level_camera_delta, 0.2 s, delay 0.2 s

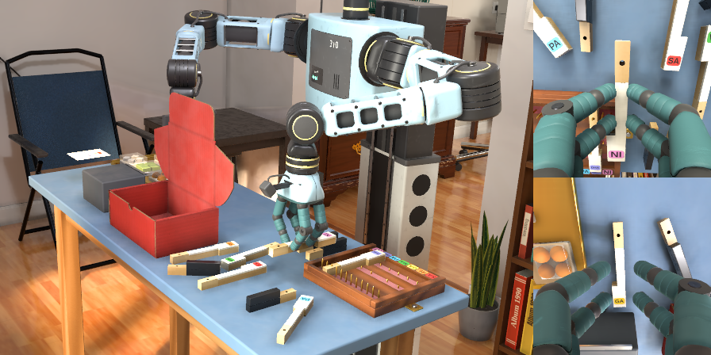R -190 510 1694, 0 100 0, 59 0 -81, 22, tips 19 -19 131, 19 19 131, -19 19 131, -19 -19 131. L 74 511 1222, -1 100 -1, -62 0 78, 7, tips 19 11 130, 19 -12 131, -19 -13 131, -19 10 131. Base. Camera 595, 1 31 95, 100 -3 0

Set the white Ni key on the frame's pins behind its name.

R500500500500500500501t500500500i500501500m500501500r500499500 L586512544501505499493t500489495i500518492m500518492r500481491 B500500500
